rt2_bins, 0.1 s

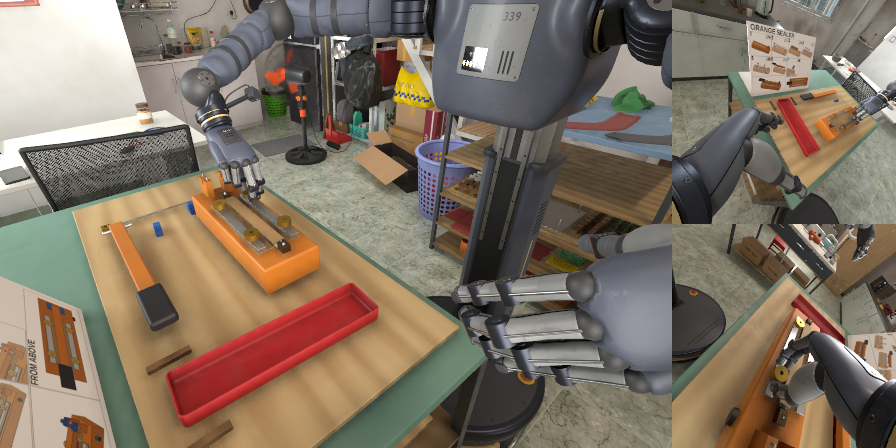R 496 -273 97, 0 -1 -100, -2 100 -1, 27, tips 16 25 124, 24 67 125, 6 67 125, -10 43 56, -22 42 51. L 517 297 255, -36 -74 -57, -93 31 18, 96, tips 15 12 123, 21 -106 124, 4 -106 125, -13 -107 122, -28 -104 102. Base. Camera 766 371 441, -52 -67 -54, -78 63 -3

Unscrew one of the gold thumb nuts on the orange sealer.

0 128 128 128 128 127 97 181 127 128 128 128 129 128 128 128 128 128 129 128 128 128 128 128 128 128 128 128 128 0 128 128 128 128 128 128 128 128 128 128 128 128 128 128 128 128 128 128
